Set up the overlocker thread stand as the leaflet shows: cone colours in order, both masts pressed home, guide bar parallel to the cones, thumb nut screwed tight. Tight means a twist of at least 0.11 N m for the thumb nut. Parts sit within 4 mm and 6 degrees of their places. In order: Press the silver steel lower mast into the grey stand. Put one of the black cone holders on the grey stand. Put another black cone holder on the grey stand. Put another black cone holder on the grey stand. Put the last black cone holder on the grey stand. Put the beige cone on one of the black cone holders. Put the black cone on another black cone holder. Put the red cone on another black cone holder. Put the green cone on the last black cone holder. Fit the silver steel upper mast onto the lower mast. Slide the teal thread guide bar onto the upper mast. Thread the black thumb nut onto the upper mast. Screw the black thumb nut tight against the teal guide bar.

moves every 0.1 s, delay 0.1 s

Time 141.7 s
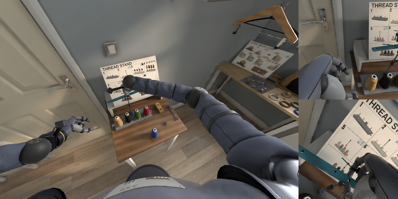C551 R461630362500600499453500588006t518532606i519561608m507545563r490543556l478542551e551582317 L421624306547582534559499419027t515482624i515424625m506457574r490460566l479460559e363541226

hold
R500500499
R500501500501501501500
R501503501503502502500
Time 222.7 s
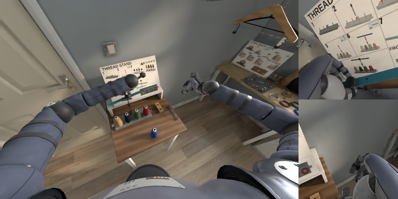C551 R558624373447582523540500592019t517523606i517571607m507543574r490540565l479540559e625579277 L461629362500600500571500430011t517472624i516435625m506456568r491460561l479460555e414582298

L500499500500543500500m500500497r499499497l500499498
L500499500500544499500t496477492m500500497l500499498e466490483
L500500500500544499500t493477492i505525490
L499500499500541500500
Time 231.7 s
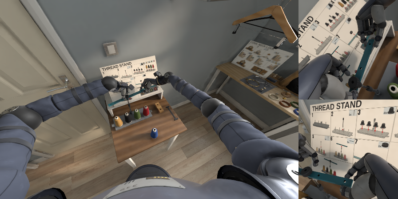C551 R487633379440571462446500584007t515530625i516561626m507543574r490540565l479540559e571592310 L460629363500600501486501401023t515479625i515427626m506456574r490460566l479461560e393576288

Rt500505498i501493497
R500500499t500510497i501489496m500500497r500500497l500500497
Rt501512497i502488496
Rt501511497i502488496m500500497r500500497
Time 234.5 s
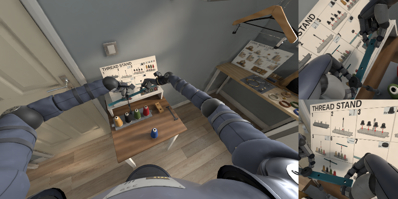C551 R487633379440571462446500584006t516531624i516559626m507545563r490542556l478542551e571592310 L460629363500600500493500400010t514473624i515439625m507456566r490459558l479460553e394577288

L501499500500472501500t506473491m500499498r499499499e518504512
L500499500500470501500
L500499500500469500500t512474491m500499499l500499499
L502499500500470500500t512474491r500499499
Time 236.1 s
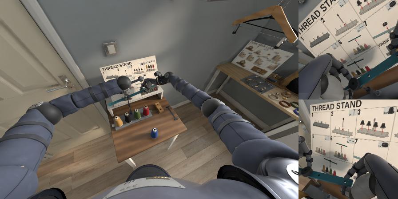C551 R487633379440571462446500584006t515531624i516559626m507545563r490542556l478542551e572592310 L459629363499600500547500412010t506473623i516440625m507455563r490457556l478458551e405580294

L501499499500518500500t508506501i499490500m500502506r500500504l500501503
L500499500500518500500t509505501i499490501m500501504r500501504l500501503
L500500500500517500500t508503501i499495501m499501507r500503504l501501506
L499500500500515500500t502499500i500499500m499500506r500502504
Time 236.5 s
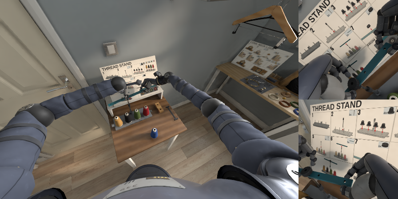C551 R487633379440571462446500584006t516531624i516559626m507545563r490542556l478542551e571592310 L460629363499600500522500402021t513479624i515430625m507456567r490458560l478459554e399578292

L499500499500511500500i500501500r500502504l500500503
Lr500500502l500500502
Lt499499500m500500502r500500502
L501500500500500499500m500500501
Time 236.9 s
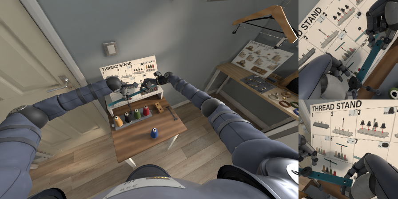C551 R487633379440571462446500584006t516531624i516559626m507545563r490542556l478542551e571592310 L459629363499600500506500400021t516478624i515429625m506456573r490461564l478460558e396578290

Ll501501501
L500500500500500500500r500500501
Lt500496500i500505500
hold
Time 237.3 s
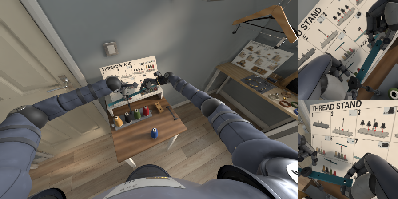C551 R487633379440571462446500584006t516531624i516559626m507545563r490542556l478542551e571592310 L460629363499600500506500400020t515478624i515429625m506457574r490460566l479461560e396578289

Lt500496500i500505500
Lt500501500i500505500
Li500505500
Li500505500
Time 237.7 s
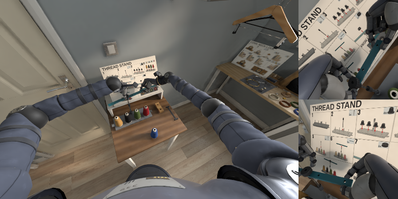C551 R487633379440571462446500584006t516531624i516559626m507545563r490542556l478542551e571592310 L460629363499600500506500400016t515477624i515435626m506457574r490460566l479461560e396578289

Li500506500
Li501506500
Lt501493499i501506498
L500500499t502482496i503516494m500500497r500499498l500500498
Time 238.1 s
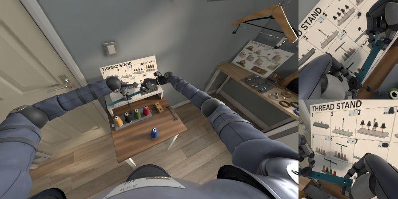C551 R487633379440571462446500584006t516531624i516559626m507545563r490542556l478542551e571592310 L460629363499600500506500400015t515478624i516440626m506457574r490460566l479461560e396578289

Lt503472491i505524488r500500497
Lt503470490i505527487m500500497l501500497
L501499499500496500500t503470489i505528486m500500497r500500497
L501499499500488500500t504469489i506529486m500500497r500500497l501499497
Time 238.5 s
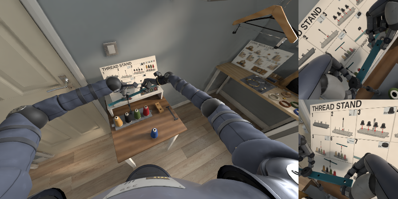C551 R487633379440571462446500584006t516531624i516559626m507545563r490542556l478542551e571592310 L459629363499600500507500400011t515475624i516441625m506456571r490460563l479461557e396578289

L501499499500479500500t504468488i506531484m500500497r500500497e513502509
L502499500500472500500t505465486i506534481m500500497r500500497l500500498
R500499499 L503499500501469500500t507464485i507534481m500500497r500500497l500500498
R501499499 L505498500501468500500t509463484i507534481m500500497l500500498
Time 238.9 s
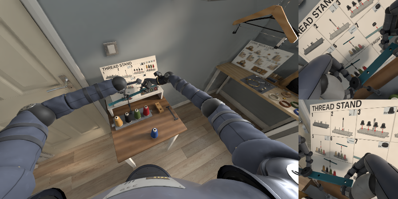C551 R487633379441571462446500584006t515531624i516559626m507545563r490542556l478542551e572592310 L459629363499600500538500408006t510471623i516444624m506456567r491460560l479461554e401579292

L505498500500467500500t513463484m500500497r500499498l500499498e530504514
Rt503511497r500501500 L505498500500467500500e532503514
L508498500501467500500t508479490i506528482m500499498l500499499e534504513
L509498499501467500500i506529482r499499499l500499499e534505511
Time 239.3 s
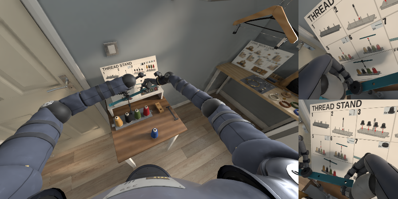C551 R487633379441571462446500584006t515531624i516559625m507545563r490543556l478542551e572592310 L458629363499600500577501436000t511451617i518452622m506456564r491460557l479460552e413581297

L509497498500475500500
Lt509484492i506530482r499499499l500499499
L509498499500498499500t509483492i506531481r500498499
Lt510483491i507532480
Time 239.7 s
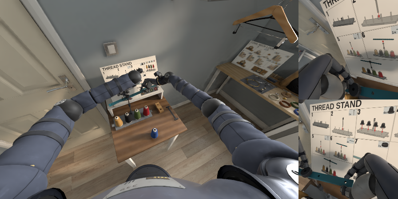C551 R487633379441571462446500584006t515531624i516559625m507545563r490543556l478542551e572592310 L458629363499600500592501461000t509449617i518453623m506455563r490459556l478458551e422583300

R501499499 L509499499t510482491
Lt508489495i506526486m500499497r500499498l500499498
R502499499 L502499499500500500500t507497499i504518492
L502499499t506504501i503510496r500499498
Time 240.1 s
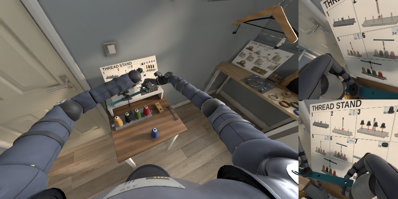C551 R487633379441571462446500584006t515531624i516559625m507545563r490543556l478542551e572592310 L458629363499600500592501462000t508449618i517453624m506454561r490457555l478458550e422583300

Rt504512497i501489497 Lt505511503i502500500m500499498r499499498l500499499
Lt505510503i501498501m500501502r499500501l500501501
Lm500502505r500501504l501502503
L506499499i499499500m500501505r500501502l501501502
